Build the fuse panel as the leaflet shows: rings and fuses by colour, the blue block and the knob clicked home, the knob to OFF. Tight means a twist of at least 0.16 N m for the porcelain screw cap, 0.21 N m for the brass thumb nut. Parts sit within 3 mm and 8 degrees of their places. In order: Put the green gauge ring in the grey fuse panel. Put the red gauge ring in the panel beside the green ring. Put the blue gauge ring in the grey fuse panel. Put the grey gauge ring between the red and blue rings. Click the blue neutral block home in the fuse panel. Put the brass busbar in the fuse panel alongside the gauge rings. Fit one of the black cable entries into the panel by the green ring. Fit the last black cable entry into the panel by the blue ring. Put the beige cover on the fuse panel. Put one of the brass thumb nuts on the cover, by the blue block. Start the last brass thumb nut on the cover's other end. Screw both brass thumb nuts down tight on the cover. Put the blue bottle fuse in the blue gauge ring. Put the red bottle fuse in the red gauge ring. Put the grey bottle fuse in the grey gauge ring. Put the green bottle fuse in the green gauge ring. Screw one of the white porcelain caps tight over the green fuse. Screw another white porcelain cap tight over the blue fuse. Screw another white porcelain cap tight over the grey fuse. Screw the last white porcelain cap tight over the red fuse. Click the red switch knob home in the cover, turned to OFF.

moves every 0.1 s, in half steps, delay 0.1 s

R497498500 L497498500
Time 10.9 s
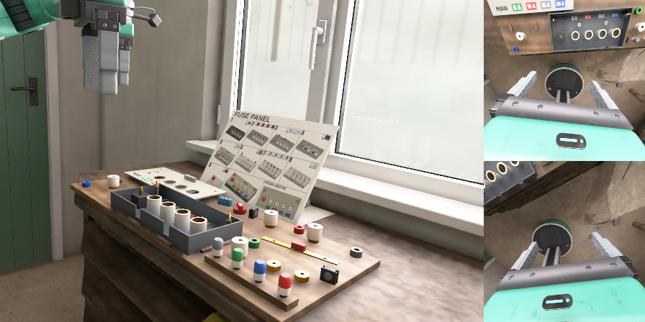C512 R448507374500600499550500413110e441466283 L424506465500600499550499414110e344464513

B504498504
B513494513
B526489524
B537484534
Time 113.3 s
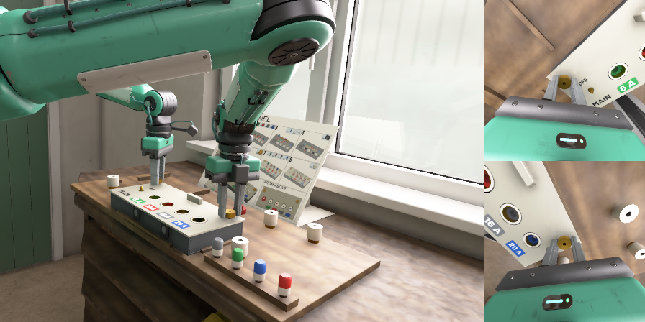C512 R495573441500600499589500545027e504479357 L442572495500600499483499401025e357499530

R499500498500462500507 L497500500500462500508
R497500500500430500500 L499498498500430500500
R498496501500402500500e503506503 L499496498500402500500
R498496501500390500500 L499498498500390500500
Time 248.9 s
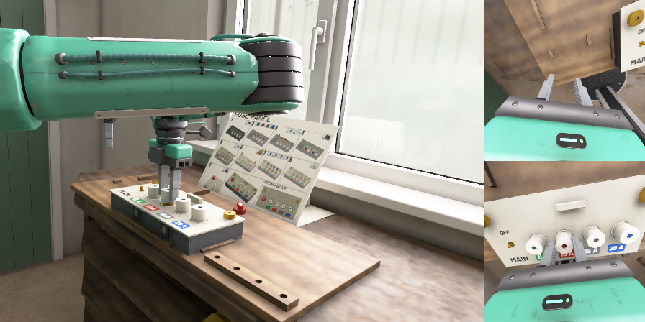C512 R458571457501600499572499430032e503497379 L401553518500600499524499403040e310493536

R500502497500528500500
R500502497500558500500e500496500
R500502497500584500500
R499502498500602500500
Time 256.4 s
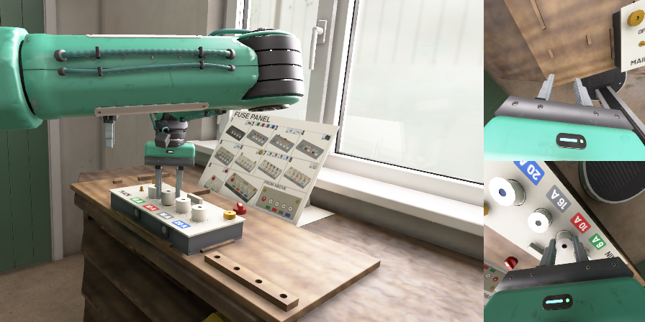C512 R458571457500600499400500504033e502494379 L401553518500600499524499403040e310493536

R502500499499608498500
R502500499499608498500e498494504 L500498497
R502500499499608498500
R502500499499608498500
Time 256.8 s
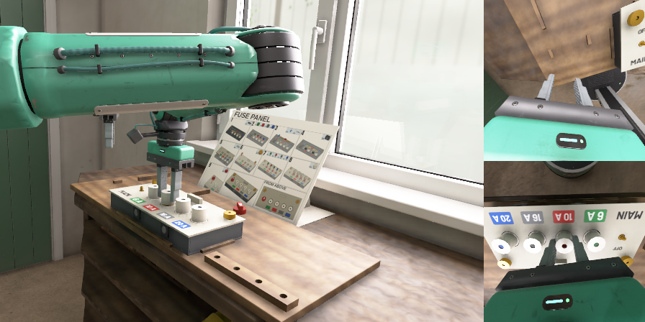C512 R458571457500600499435501576033e502493379 L401553518500600499524499403040e310493536

R502500499499608498500e497492505
R502500499499608498500
R500500497499608498500
R500500497499604498500
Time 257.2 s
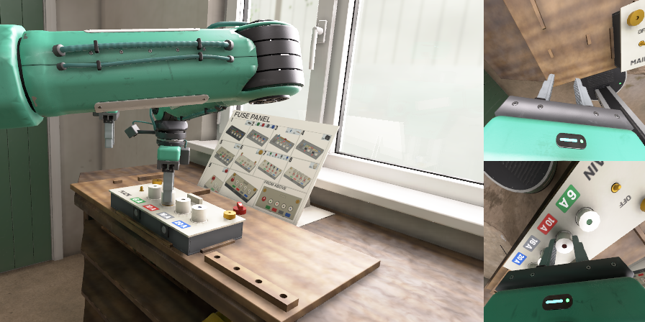C512 R458571457500600500510500600033e502492379 L401553518500600499524499403040e310493536

R500500497497590500500
R500500497497570500500
R500498497499540498500e498494504
hold
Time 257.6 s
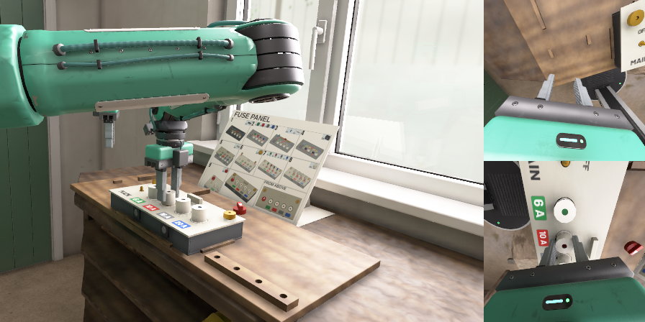C512 R458572458501600499565500576033e502491380 L401553518500600499524499403040e310493536

hold
hold
R500498497498484501510
R500498497498462501507
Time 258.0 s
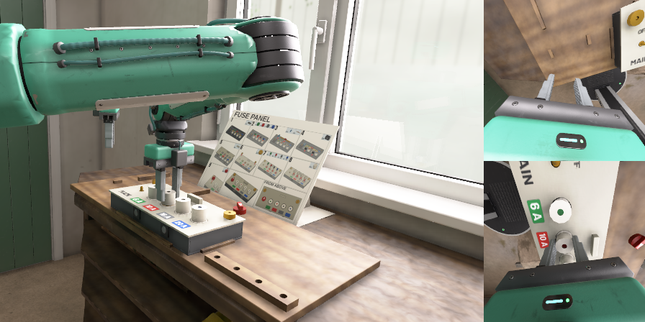C512 R458572458501600499565500576033e502491380 L401553518500600499524499403040e310493536

R500498497500430500500
R499498498500402500500e500504503
R499500498500390500500
R500498497500388500500
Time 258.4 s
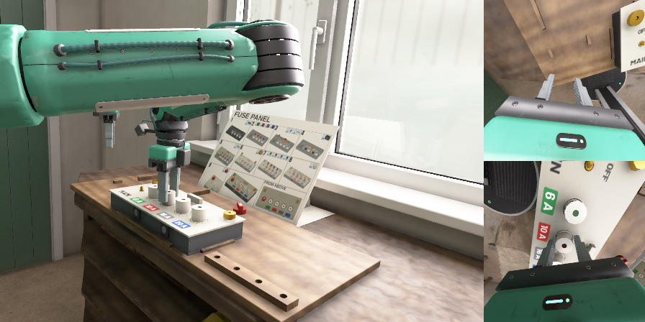C512 R458572457500600498513501599040e502492380 L401553518500600499524499403040e310493536

R500498497501388502500e502506499
R500500497501388502500
R500500497500388500500
R499498498500388500500
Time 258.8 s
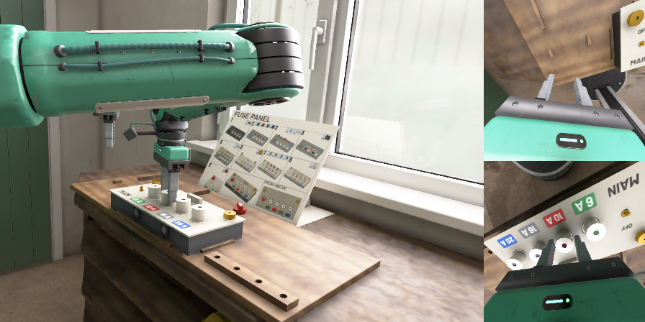C512 R458572457501600498434502575040e502494380 L401553518500600499524499403040e310493536

R499498498501388502500e500504500
R500498497501388502500
R500498497501388502500
R499498498500388500500e500502503
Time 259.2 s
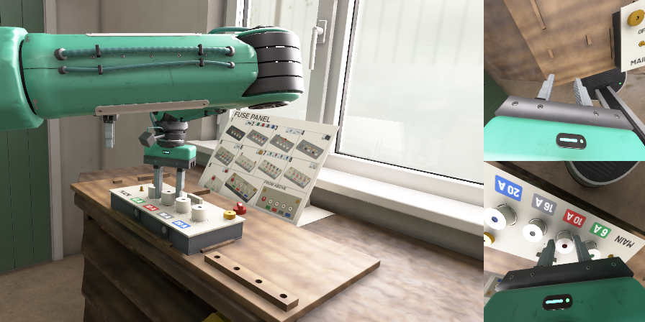C512 R458572457500600499400500500040e502495379 L401553518500600499524499403040e310493536

R500498497500388500500
R499498498501388502500
R500500497501390502500
R500500497500388500500e500506503
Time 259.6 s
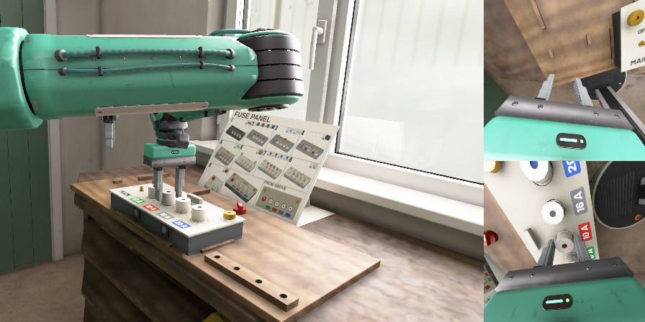C512 R458572458500600499433499425040e503496379 L401553518500600499524499403040e310493536

R499498498500388500500
R499498498501388502500
R500498497501388502500e500504500
R500498497500392500500
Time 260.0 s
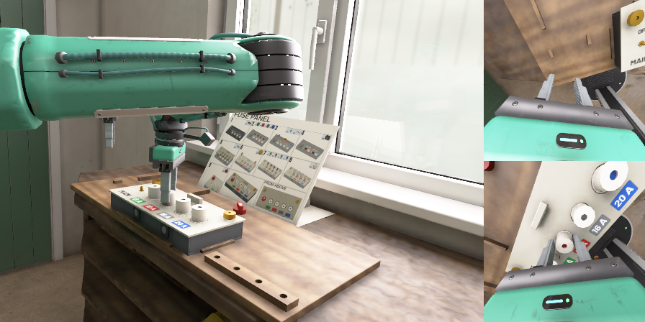C512 R458572457500600499512499401040e503496379 L401553518500600499524499403040e310493536

R499498498500414500500
R499498498500440500483
R500498497500470500500
R500500497500490500500
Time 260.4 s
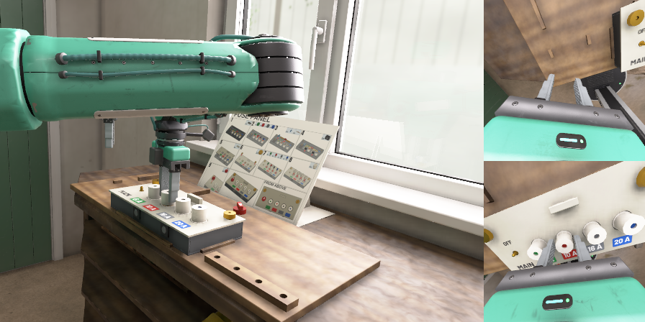C512 R458571458501600499564499423033e503497379 L401553518500600499524499403040e310493536

hold
hold
hold
R500500497500528500500
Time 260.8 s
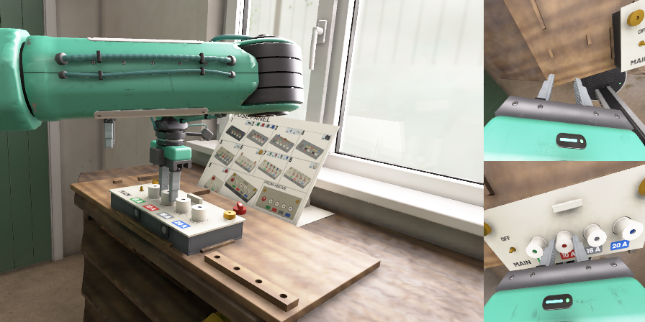C512 R458571458501600499565499424033e503497379 L401553518500600499524499403040e310492536

R500500497500558500500e497494505
R500500497500584500500
R500500497500602500500
R500500497500608500500
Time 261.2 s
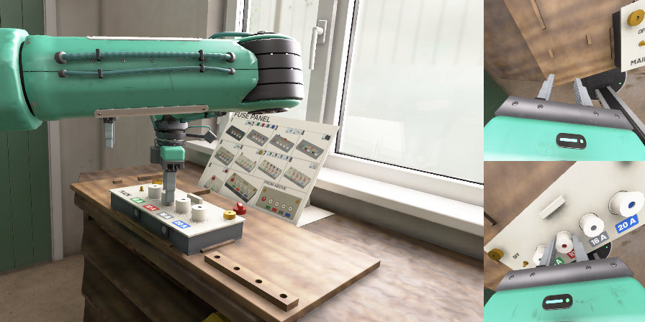C512 R458572457500600499512499401033e503496379 L401553518500600499524499403040e310493536

R500500497499608498500
R499500498499610498500e497496508
R499500498500610500500
R499500498499610498500
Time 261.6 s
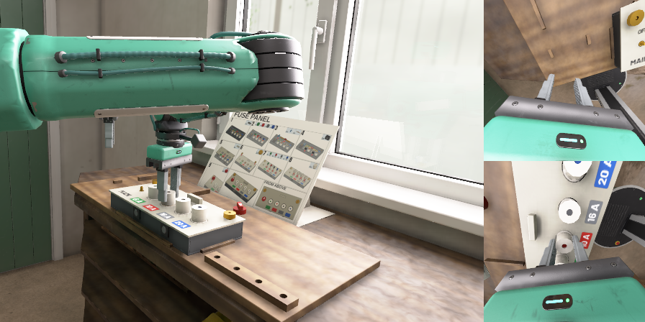C512 R458572457500600499435500424033e503496379 L401553518500600499524499403040e310493536

R500500497499610498500
R500500497500610500500e497494505
R500500500500610500500
R500500500500608500500
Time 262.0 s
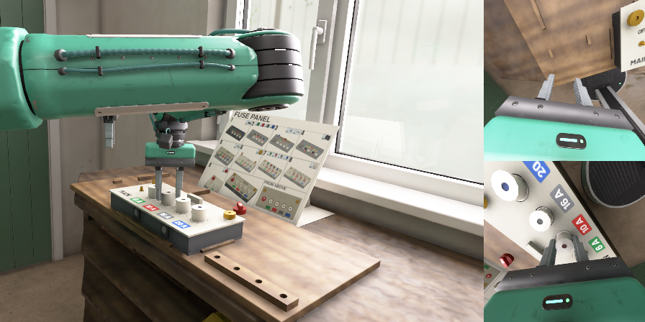C512 R458572457500600499400500497033e502494379 L401553518500600499524499403040e310493536

R500500500500608500500
R502500499499610498500
R502500499499610498500e498494504
R502500499499610498500
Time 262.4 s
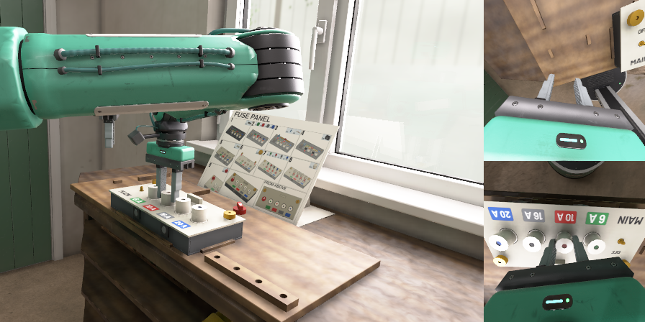C512 R458572457500600499429501571033e502494379 L401553518500600499524499403040e310493536

R502500499499610498500
R502500499499612498500e497492505
R500500497499610498500
R497498497499594498500
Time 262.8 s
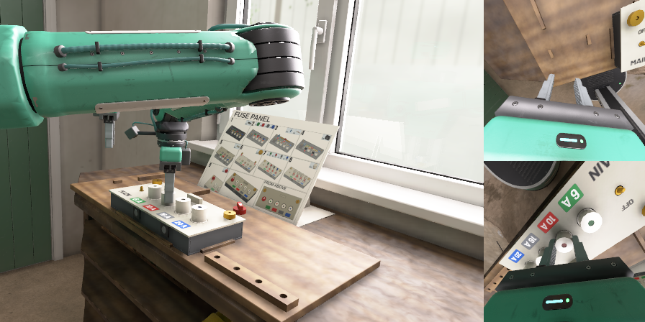C512 R458572457500600499502501600033e502492380 L402553518500600499524499403040e310493536

R499498498502574499500
R499498498500542500500
hold
hold
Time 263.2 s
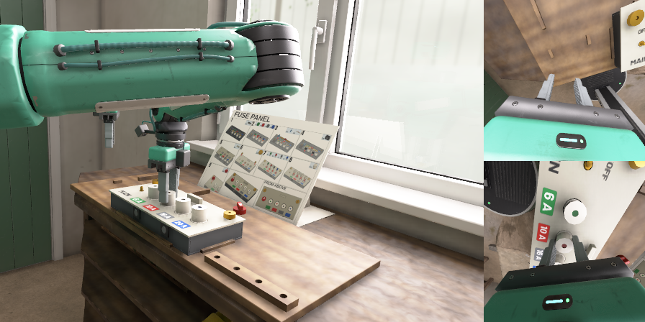C512 R458572457501600499535501594033e502492380 L401553518500600499524499403040e310493536

R500498497500504500510
R500498497500504500508
hold
hold
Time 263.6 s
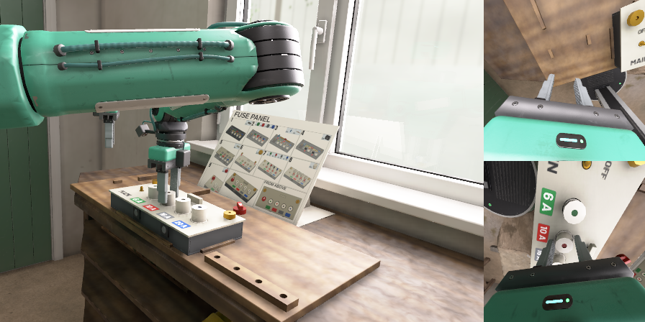C512 R458572457500600499537501593041e502492380 L401553518500600499524499403040e310493536

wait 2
R499484498
R500470500500498500500
R504464502500492500500
R510468502500486500500
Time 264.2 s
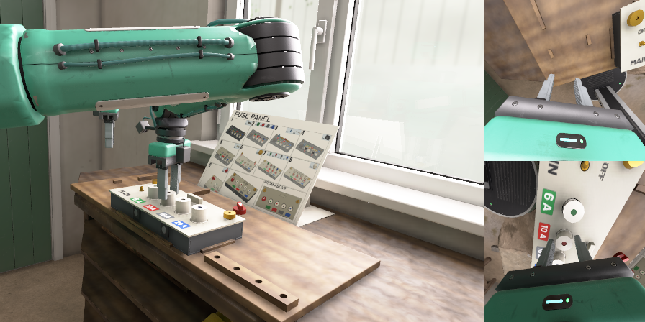C512 R458568458501600499535501594041e502490379 L401553518500600499524499403040e310493536

R521480509500472500500
R533492517500454500482
R546498526500436500500
R556500531500420500500e499512508
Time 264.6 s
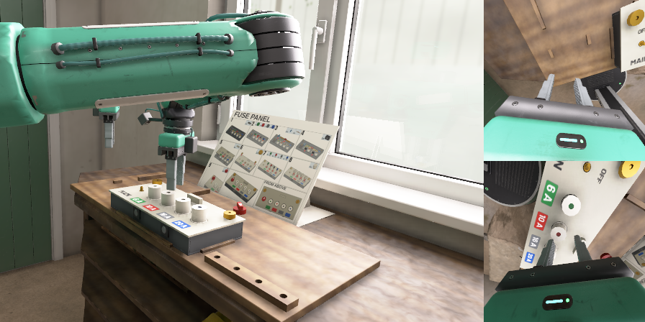C512 R464565461501600498509501600023e502491379 L401553518500600499524499403040e310493536

R564498537501406502500e498512513
R569498541503400500500e497518515
R572498541503396500500e496518520
R572498541502394499500
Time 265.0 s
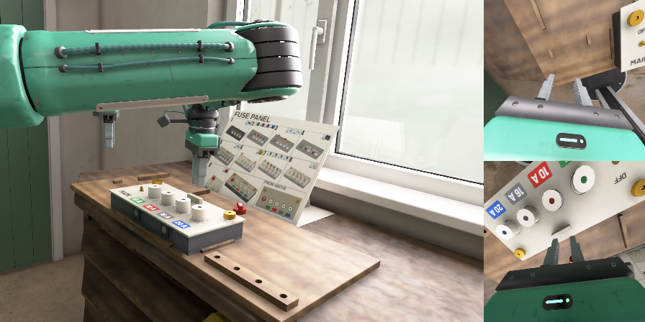C512 R478565469500600499442501582023e501493382 L401553518500600499524499403040e310493536

R572498541502398499500
R569502538502402499500
R561512534503412500500
R552526529503424500500
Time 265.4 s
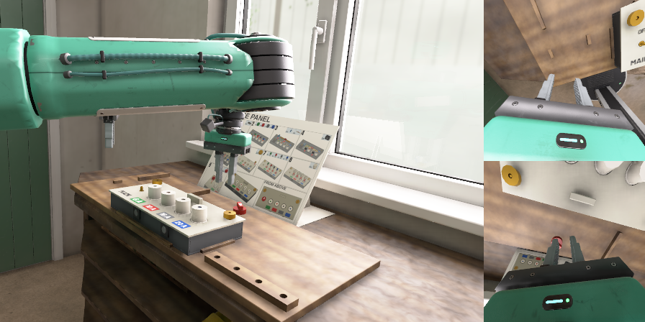C512 R494565478500600498402501520023e500498387 L401553518500600499524499403040e310493536

R537544521502444499500
R525550513502462499500
R514540507502478499500
R507522502502490499500
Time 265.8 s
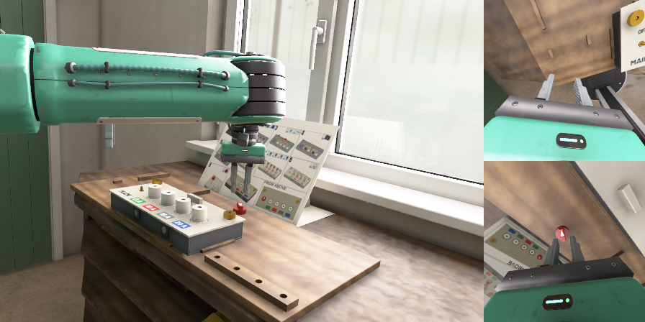C512 R501575483500600499402500482023e498504391 L401553518500600499524499403040e310493536

R502510499
hold
hold
hold
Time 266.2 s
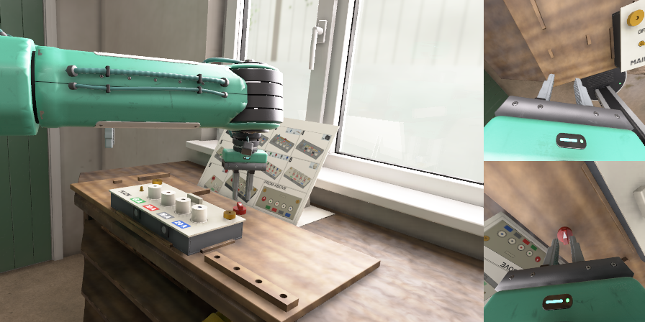C512 R502577483501600499402500480023e498505392 L401553518500600499524499403040e310493536

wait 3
R499506496
R499518496
R499524496
R499522496
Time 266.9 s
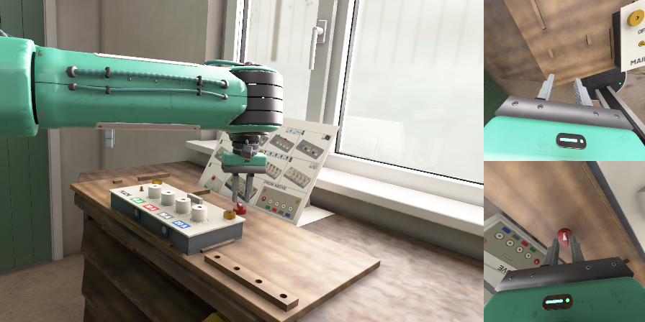C512 R502580483501600499402500480023e498507392 L401553518500600499524499403040e310493536

R499516496
R500508497
hold
hold
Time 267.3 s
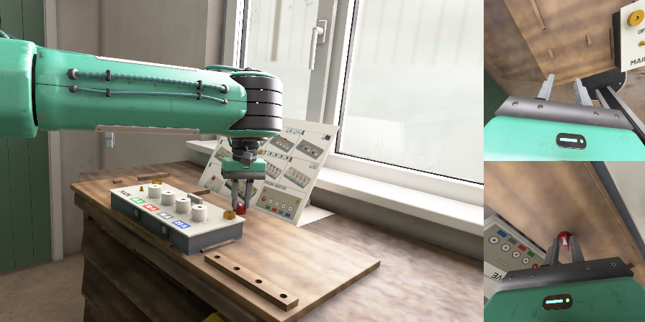C512 R502583483501600499402500480023e498508392 L401553518500600499524499403040e310493536

R499498498500500500477
hold
hold
hold
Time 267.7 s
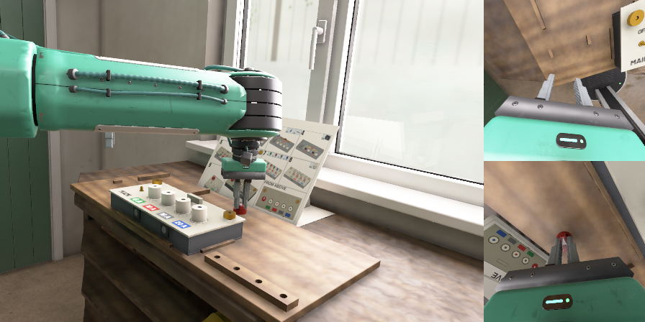C512 R502583483501600499402500480011e498508392 L401553518500600499524499403040e310493536

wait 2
R496482495500498500500
R492464497500492500500
R479434497500480500500
R462414496500466500500
